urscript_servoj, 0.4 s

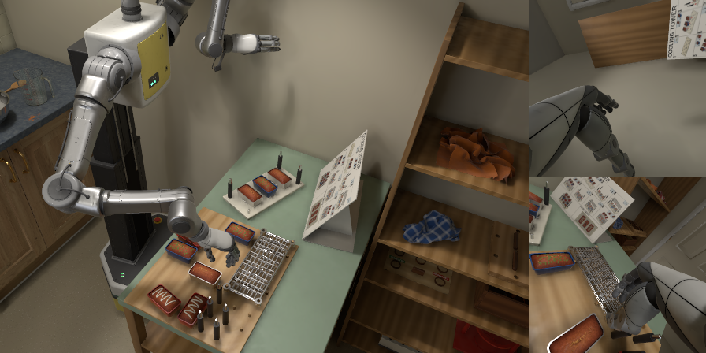R joints 0 59 -10 108 58 -55 0, 543 -486 141, -1 1 -100, 94 34 -1, 32, tips 15 26 134, 25 74 136, 6 75 135, -12 75 131. L joints 144 24 -128 139 -107 101 -72, 456 230 515, 31 88 -37, -92 18 -36, 104, tips 9 10 133, 25 -112 135, 6 -113 135, -11 -113 131. Torso joints 931. Camera 836 -1297 1245, -16 74 -66, 96 27 7
servoj([0.0069, 1.0282, -0.1695, 1.8777, 1.0113, -0.9549, 0.0069]) # right
rq_move(177) # right
set_thumb([0.015, 0.026, 0.134]) # right
set_index([0.025, 0.074, 0.136]) # right
set_middle([0.006, 0.075, 0.135]) # right
set_ring([-0.012, 0.075, 0.131]) # right
servoj([2.5072, 0.4198, -2.2402, 2.4286, -1.8725, 1.7636, -1.2653]) # left
rq_move(0) # left
set_thumb([0.009, 0.010, 0.133]) # left
set_index([0.025, -0.112, 0.135]) # left
set_middle([0.006, -0.113, 0.135]) # left
set_ring([-0.011, -0.113, 0.131]) # left
set_torso([0.931])

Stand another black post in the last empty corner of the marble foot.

servoj([0.0252, 0.9988, -0.1270, 1.7475, 0.9068, -0.9419, 0.1353]) # right
rq_move(176) # right
set_ring([-0.011, 0.074, 0.131]) # right
servoj([2.5071, 0.4201, -2.2407, 2.4296, -1.8726, 1.7639, -1.2644]) # left
